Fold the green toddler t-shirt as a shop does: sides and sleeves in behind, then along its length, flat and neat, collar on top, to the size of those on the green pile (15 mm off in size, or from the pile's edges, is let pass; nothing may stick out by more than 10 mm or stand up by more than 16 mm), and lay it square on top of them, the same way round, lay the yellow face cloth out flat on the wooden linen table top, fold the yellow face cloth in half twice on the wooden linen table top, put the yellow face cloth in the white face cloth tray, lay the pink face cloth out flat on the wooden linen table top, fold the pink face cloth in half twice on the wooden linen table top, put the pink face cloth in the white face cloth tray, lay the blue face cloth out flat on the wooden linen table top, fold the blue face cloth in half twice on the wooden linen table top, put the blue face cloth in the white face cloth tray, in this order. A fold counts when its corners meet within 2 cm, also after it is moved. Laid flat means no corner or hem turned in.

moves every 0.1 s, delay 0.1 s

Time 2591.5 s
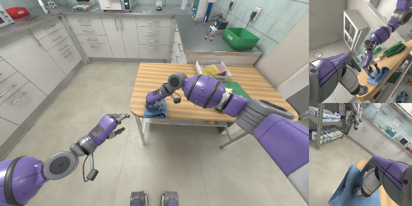C551 R493619336500600501400500506023t515520624i515573625m506543575r490540566e572564288 L462600303541571558460571442032t515485624i515421626m506456574r490460566e373555226 E500552

R503503492t501508499i501494499m500500497r500500497
R503503492t501509499i501493499
R503503492m500500497r500500497
R503503492t501503500i500497500m500500497r500500497
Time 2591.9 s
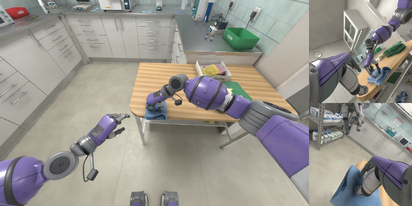C551 R494619333500600500400500506015t514526623i516568624m506543572r490540563e574565287 L462600303541571558460571442032t515485624i515421626m506456574r490460566e373555226 E500552

R503503492t501501500i499499500m500500497
R502503494t501499501i499500501m500500497r500501498
Rm500500499
R501503498m500500501r500501501
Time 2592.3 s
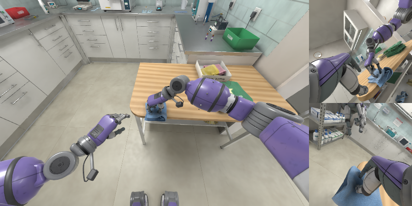C551 R495619331500600501400500506013t513527623i515568625m506543568r490541561e576565286 L462600303541571558460571442032t515485624i515421626m506456574r490460566e373555226 E500552

R501503498m500500502r500500502
Rm500500503
Rr500499502
Rm500500502
R501499499 L502503500501499500500t500501500i500499500
R501492499t502497500i500501500m500500502r500500502 L505508501503499499500
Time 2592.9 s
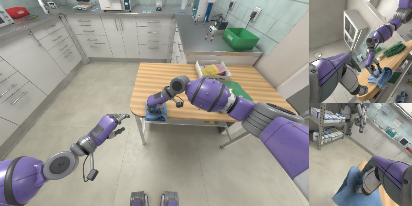C551 R495619331500600501400500506013t513527624i515568625m506543571r490540563e576565286 L462600303541571558460571442032t515485624i515421626m506456574r490460566e373555226 E500552

R501486499t502496500i500502500m500500502r500500502 L508513501504499498500t500502500i500499500
R500483499i500502500m500500502r500500502 L509514502504499497500t500501500
R500481500t500499500i500500501m500501502 L509514502504499497500t500501500i500499500
R500481501i500499500r500500501 L509514502504499497500t500501500
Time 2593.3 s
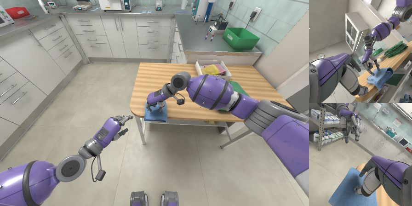C551 R495614330500600500400500506018t515524624i515570625m507543573r490540565e577563286 L465605304542566562463575445034t515487624i515420626m506456574r490460566e377563223 E500552

R505482501500501501500t500501501 L508514502504499497500i500498500
R513485502500504503500 L508514502504499498500t500501500
R519486503501506505500 L508514501504499498500t500501500
R522487503501507506500 L509514501504499498500t500501500
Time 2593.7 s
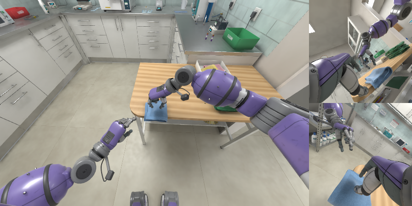C551 R499606331496600501401496511017t515525625i515569625m507544574r490540566e582560284 L469611305543560567467580450036t515488624i515418626m506456574r490460566e383573222 E500552

R522488502501506506500 L509514503504499497500t500501500i500499500
R523488503501506506500 L509515505504499497500
R522488503501506506500 L509515506504499498500
R522488503501507506500 L510515507504499498500
